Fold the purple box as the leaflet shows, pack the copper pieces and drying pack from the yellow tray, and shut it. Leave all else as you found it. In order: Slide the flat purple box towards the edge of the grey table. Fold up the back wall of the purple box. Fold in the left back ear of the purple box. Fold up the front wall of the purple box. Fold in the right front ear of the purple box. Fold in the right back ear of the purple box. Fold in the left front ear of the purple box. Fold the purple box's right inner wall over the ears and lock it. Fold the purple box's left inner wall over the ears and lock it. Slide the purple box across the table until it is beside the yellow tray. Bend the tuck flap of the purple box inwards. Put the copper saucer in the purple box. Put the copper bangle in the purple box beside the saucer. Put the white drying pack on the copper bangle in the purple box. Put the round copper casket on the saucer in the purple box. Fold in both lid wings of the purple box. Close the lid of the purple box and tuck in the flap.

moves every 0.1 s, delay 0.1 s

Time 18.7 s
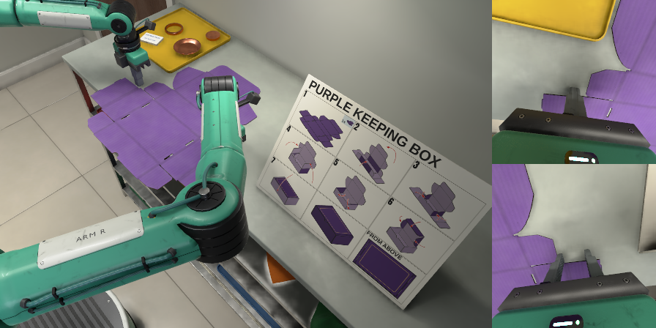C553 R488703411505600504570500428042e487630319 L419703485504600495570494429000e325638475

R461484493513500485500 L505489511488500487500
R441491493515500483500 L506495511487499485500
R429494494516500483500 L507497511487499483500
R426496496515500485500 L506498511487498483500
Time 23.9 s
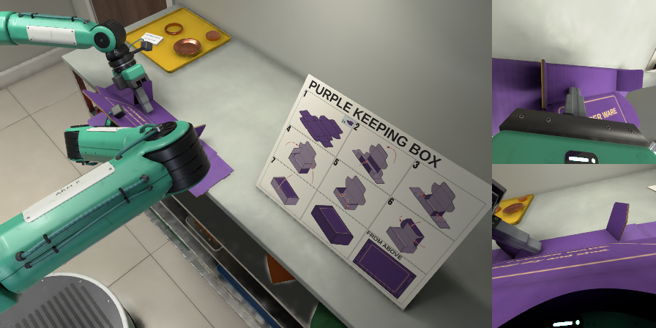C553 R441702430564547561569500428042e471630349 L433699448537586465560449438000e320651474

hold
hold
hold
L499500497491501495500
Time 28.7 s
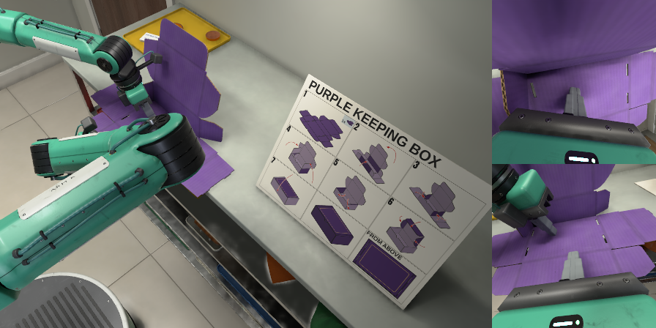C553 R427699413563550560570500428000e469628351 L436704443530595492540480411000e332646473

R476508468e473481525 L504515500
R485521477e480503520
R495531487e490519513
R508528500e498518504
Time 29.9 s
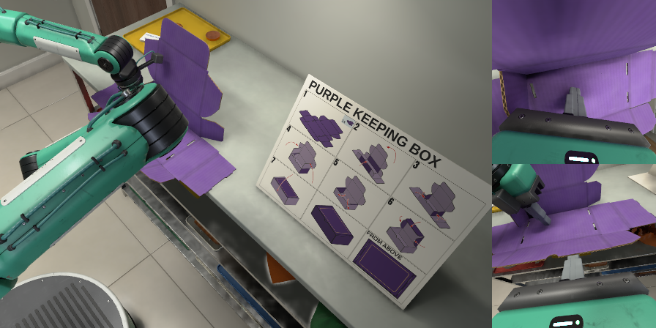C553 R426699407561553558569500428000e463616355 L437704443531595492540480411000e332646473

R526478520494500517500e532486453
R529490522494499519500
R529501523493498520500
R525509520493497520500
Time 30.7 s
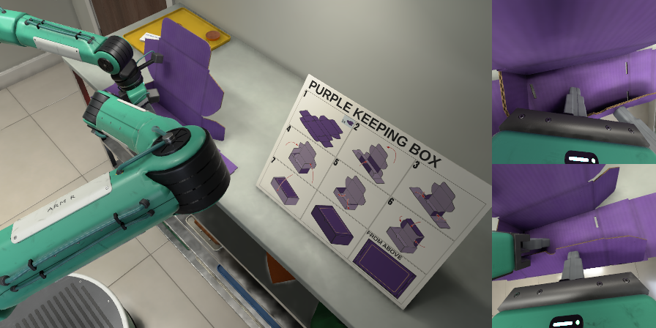C553 R442697421526585546568517429000e480613329 L437704443531595493540480410000e332646473

R509525505498500502500
R509524504 L501515499
hold
hold
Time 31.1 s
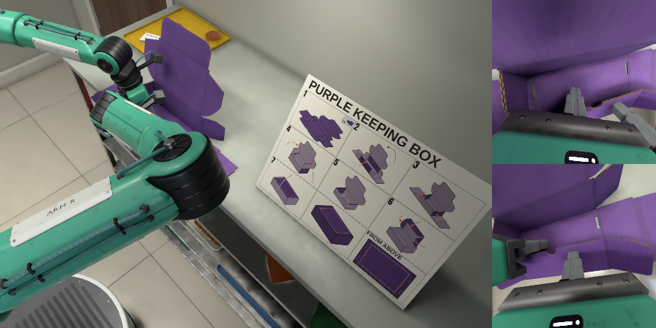C553 R443699422524586546569518430000e481615329 L437704443532595493540480410000e332646473

hold
R506519501
hold
hold
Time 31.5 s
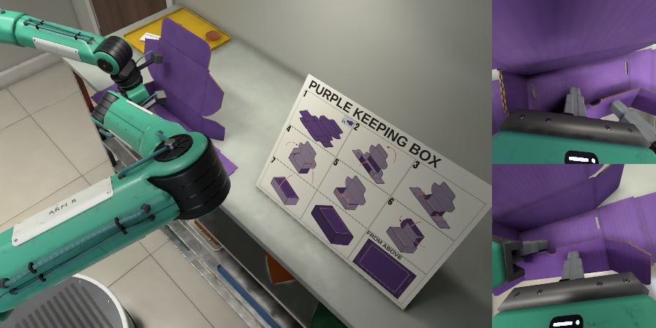C553 R444699422524586545568518429000e481616329 L437704443532595493540480410000e332646473

hold
hold
hold
hold
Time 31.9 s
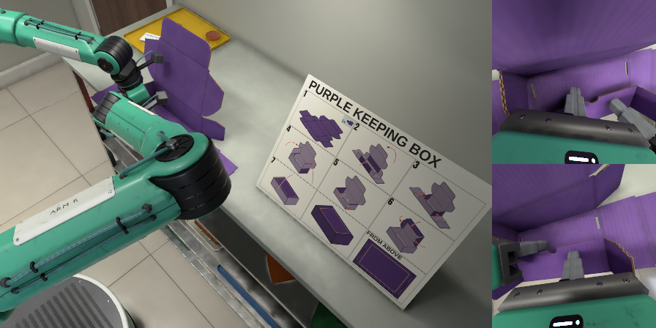C553 R444700422523586545568518429000e481616329 L437704443531595493540480410000e332646473

hold
hold
R503499493501499502500
R503486486504498505500
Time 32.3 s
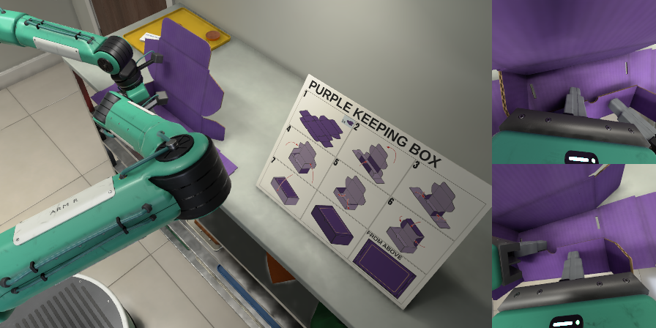C553 R444700422523586545569519430000e481616329 L437704443531595493540480410000e332646473

R502482478507498509500
R500484473510497513500e516504450
R500491468511496519500
R501497464511496523500
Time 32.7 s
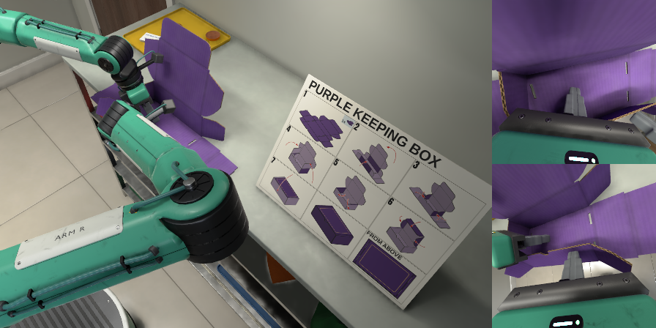C553 R444693413507582556567538436000e487616313 L437704443531595492540480410000e332646473

R502504464508494524500
R502509467505492522500
R504514471502491519500
R508518475500490517500
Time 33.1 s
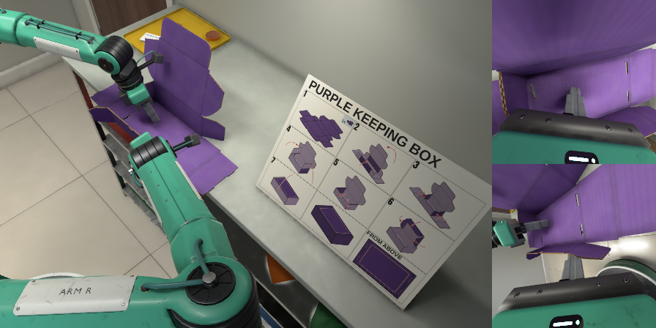C553 R444693398475573564555565448000e492624285 L438704443531595493540480410000e332646473

R518516486498492512500
R524510500496494507500
R527504516495494504500
R527504527494494502500e503509532
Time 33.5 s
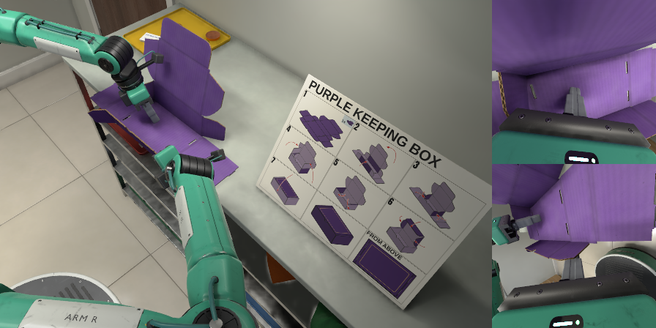C553 R451698394458570559550571451000e492633275 L438704443531595493540480410000e332646473

R514504537493495501500e502500548 Le501506499
R496501541492496500500
R482500536492496499500
R475500526494497498500
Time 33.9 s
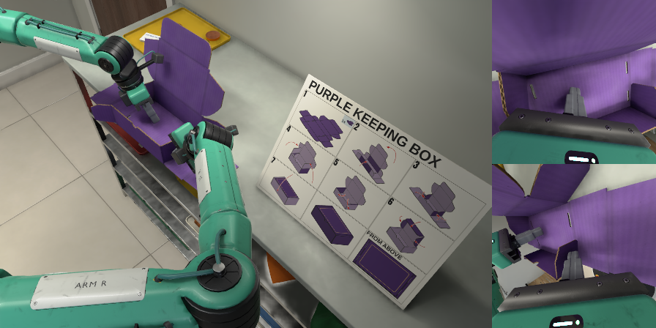C553 R455699410452575546553567448000e493634293 L438704443531595493540480410000e332645473

R471501513495498499500
R471501503496498499500
R479502498497499500500e498493509
R488501497e499495504
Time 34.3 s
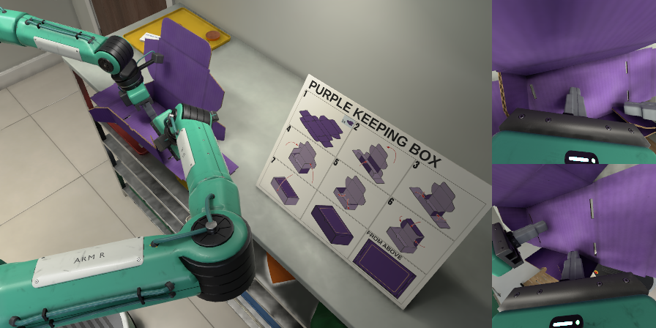C553 R444699414452579539557562445000e491631306 L438704443531595493540480410000e332645473

R496500498
hold
hold
R500501500
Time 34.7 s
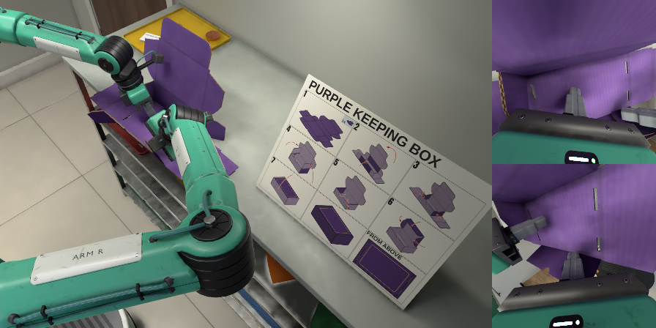C553 R442699414452579538556561445000e490629307 L438704443531595493540480410000e332645473

hold
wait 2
R501501501
hold
hold
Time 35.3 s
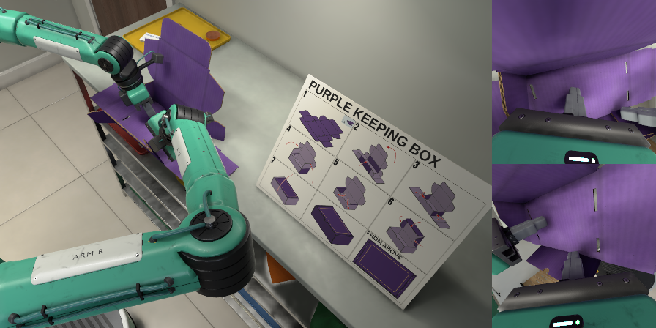C553 R442699414452579538556562445000e490630307 L438704443531595493540480410000e332645473

hold
R511500502501500500500
R522500502503501500500
R527500494507505499500
R527499485511508498500
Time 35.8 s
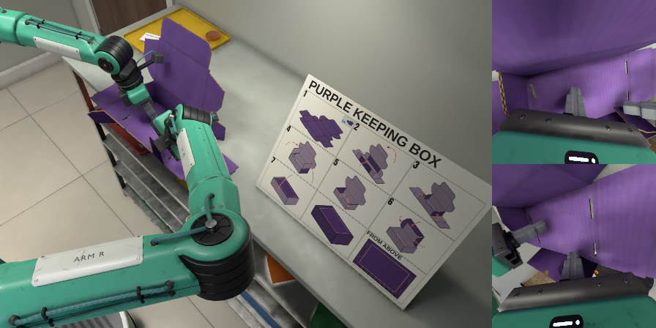C553 R446699415452578540556563446000e491631305 L438704443531595492540480410000e332645473

R530498478514511497500e504501452
R534497477516513496500e502501447
R541496483514513496500
R548495492512512496500
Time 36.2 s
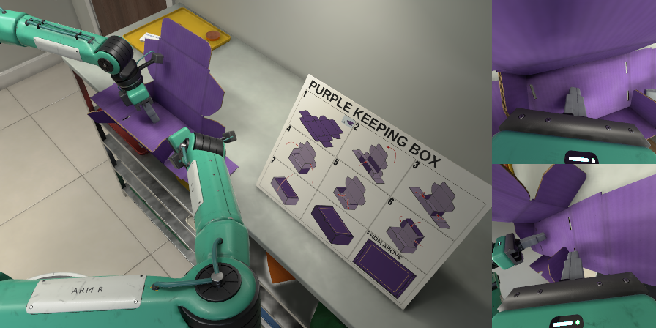C553 R459698407463570561551571451000e493633285 L438704443531595493540480410000e332646473

R551498504510512496500
R550498514509511495500
R545498525507508497500
R538500534505505499500e502515526
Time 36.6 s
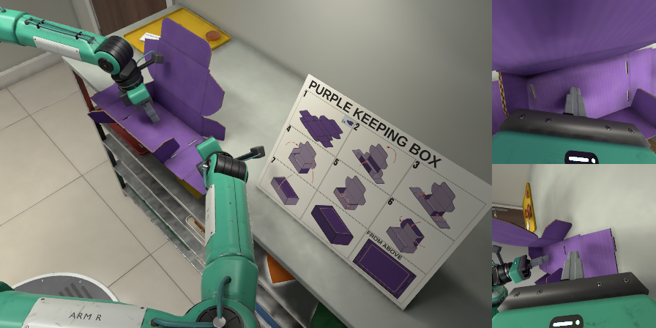C553 R480697407479560577547575454000e492636277 L438704443531595493540480410000e332645473

R529501544503502501500e501516539
R519499548502501502500
R504500541502500502500
R490502530502500502500
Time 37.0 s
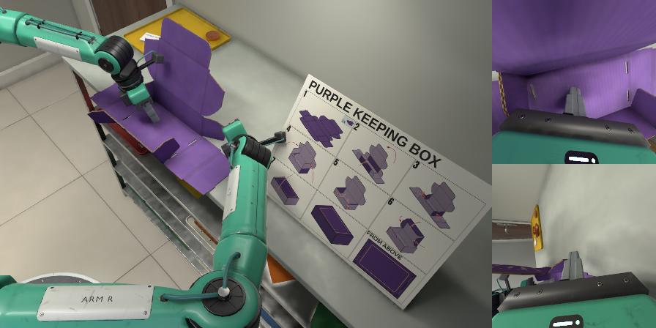C553 R494697425482556581545578456000e492643291 L438704443531595493540480410000e332646473

R484502522502500502500
R482502515502500502500
R478504501502501501500
R475504487
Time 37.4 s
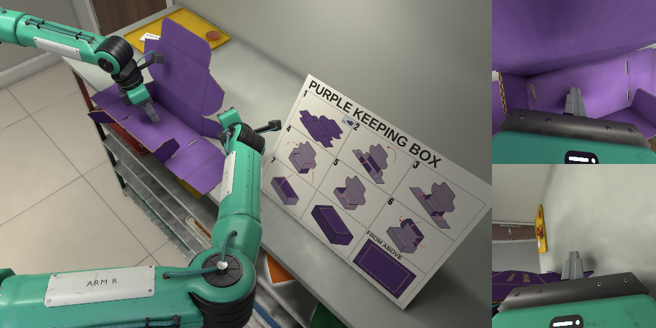C553 R488698435480553583542581459000e491646300 L438704443531595493540480410000e332646473

R476506473497499499500
R479506467494498497500e503469482
R480502467492497494500e500455490
R476500471490496493500e498449499 Le502507499
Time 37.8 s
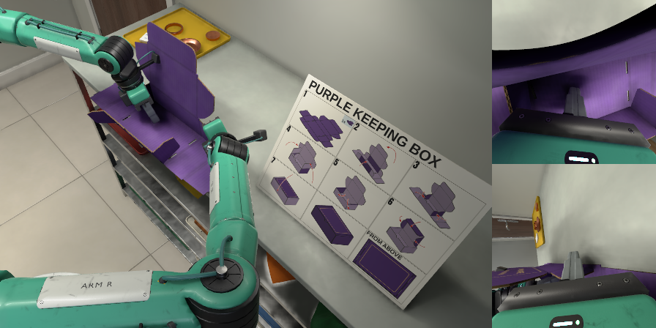C553 R481699427481554582543580457000e493637293 L438704443531595493540480410000e332646473

R468501485488495495500e495456515
R462500500488494497500
R463503514489494500500
R471501524491495501500
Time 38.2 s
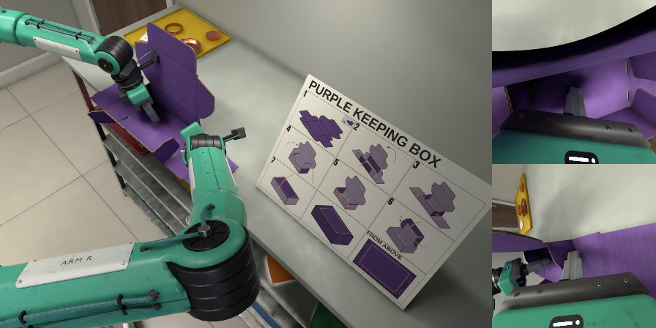C553 R467699418481568570553568449000e491618298 L438704443531595493540480410000e332645473

R484501529494496500500
R494500530496498499500
R501500522
R502500513498499499500
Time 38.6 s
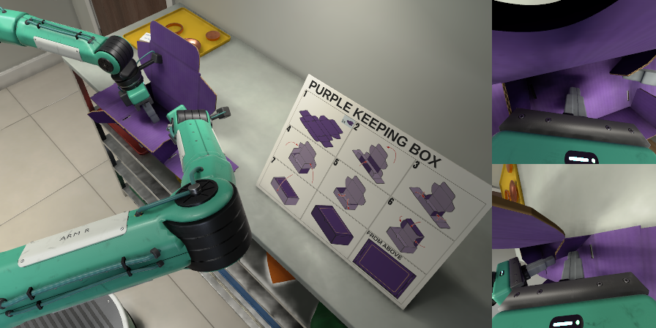C553 R459699429478575562556562445000e488618312 L438704443531595493540480410000e332645473

R498501503497497496500
R491501496494494492500
R485502493489489486500e487475522 L500513500
R484503494486485482500e481472531 L499508500499498500500
